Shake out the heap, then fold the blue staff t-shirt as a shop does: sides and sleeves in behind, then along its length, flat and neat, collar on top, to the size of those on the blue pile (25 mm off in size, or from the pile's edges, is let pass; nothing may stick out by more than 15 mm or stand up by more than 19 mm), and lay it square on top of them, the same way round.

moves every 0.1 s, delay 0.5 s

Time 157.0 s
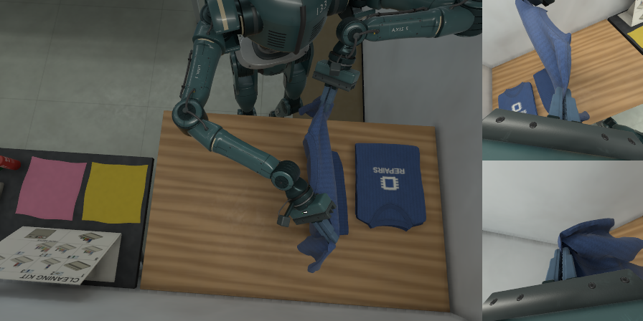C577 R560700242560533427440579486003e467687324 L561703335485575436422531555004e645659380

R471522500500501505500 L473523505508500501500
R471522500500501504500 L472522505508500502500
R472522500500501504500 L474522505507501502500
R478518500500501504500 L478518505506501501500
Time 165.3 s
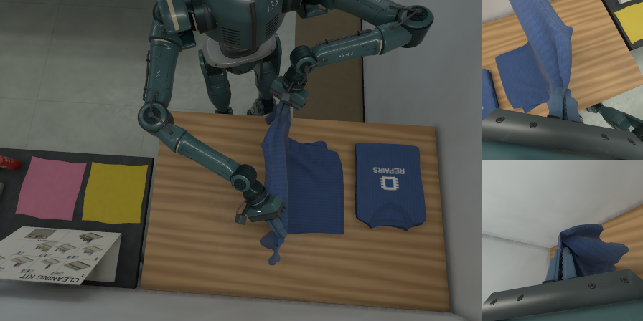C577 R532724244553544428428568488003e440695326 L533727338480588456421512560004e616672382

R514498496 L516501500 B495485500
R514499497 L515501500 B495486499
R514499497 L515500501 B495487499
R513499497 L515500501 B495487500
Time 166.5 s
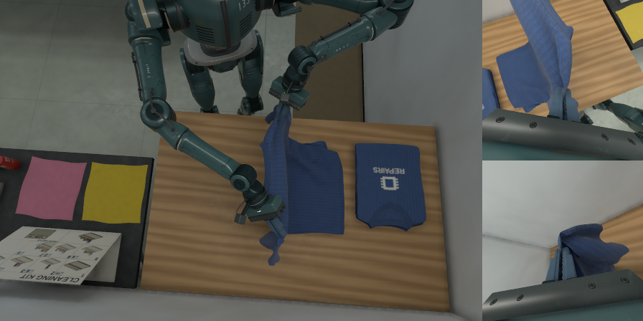C577 R532724244553544427428568488003e442695329 L533727338481588456421513560004e608676400

R505499497 L507500501 B498494500
R505499498 L506500501 B498495500
R503499497 L505500501 B498496500
R502499498 L504500501 B499496500
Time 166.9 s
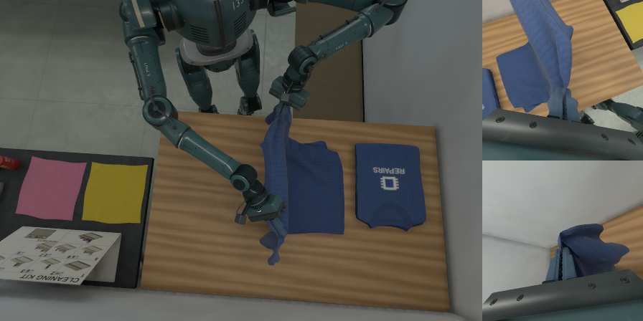C577 R532724244553544427428568488003e444695330 L533727338481588457421513560004e605677404

R501499498 L503500501e501498503 B499497500
R500499497 Le500496502
L501500501
hold
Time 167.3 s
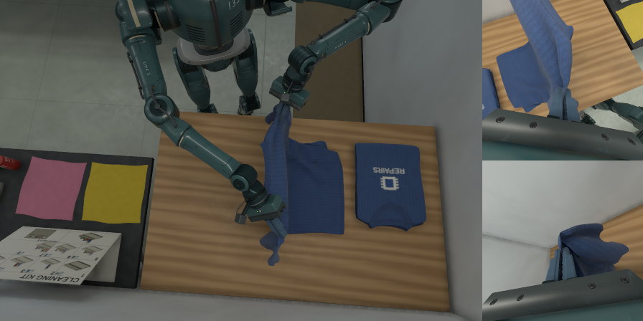C577 R532724244553544427428568488003e445695332 L533727338481588457421513560004e603678407

R499499498
hold
hold
R500500500500500500500 L500500500500500500500
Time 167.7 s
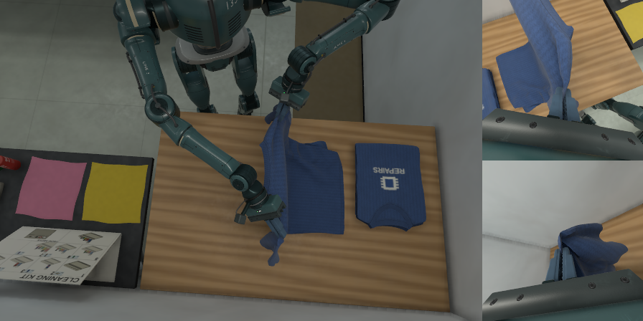C577 R532724244553543427428568488003e445695332 L533727338481588457421513560004e602678408

hold
hold
hold
hold
hold
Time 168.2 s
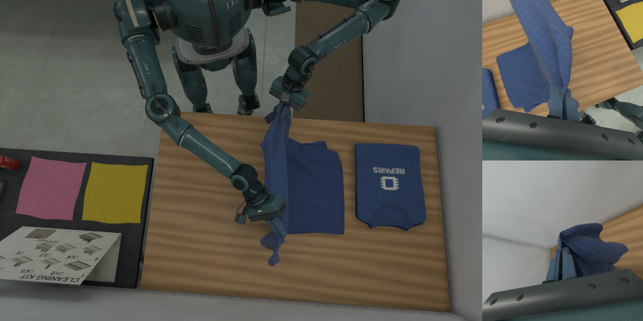C577 R532724245553543427428568488003e445695332 L533727338481588457421512560004e603677408

hold
hold
hold
hold
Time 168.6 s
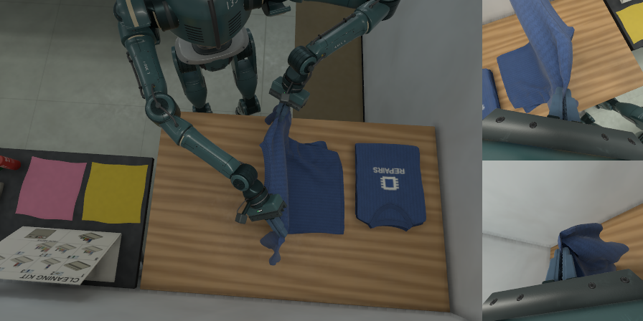C577 R532724245554544428428568488003e445695332 L533727338481588456421513560004e602677408

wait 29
R493504499500501501500 L495504502
R487509499500501503500 L489509503502500500500
R479515499500500505500 L481515503503500500500
R475519499501500506500 L477520503503500500500
R472522499501500506500 L475522505503500500500
R472521499501500507500 L474521505504500501500
R472521499501500507500 L474521505504500501500
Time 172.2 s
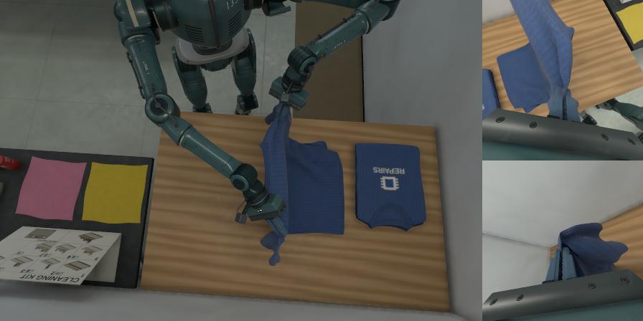C577 R532724245554544428428568488003e444695332 L533727338481588456421513560004e602678407

R471521499501500507500 L474521505504499500500
R471521499501500506500 L474521505504499500500e482505474
R471520499501500506500 L473521505504500500500
R471520500500500507500 L473520505503500501500
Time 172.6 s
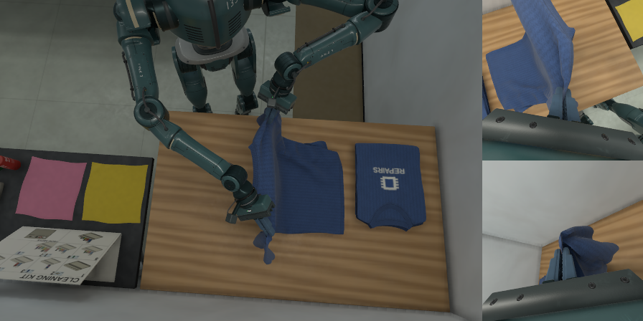C577 R522733246550549429423562488003e435697330 L523736339482589459420511559004e598679398

R471521500500500507500 L474521505504500501500
R471520499501500507500 L474520504504500500500
R471520499501500507500 L473520505504500500500
R470520499501499506500 L472520505
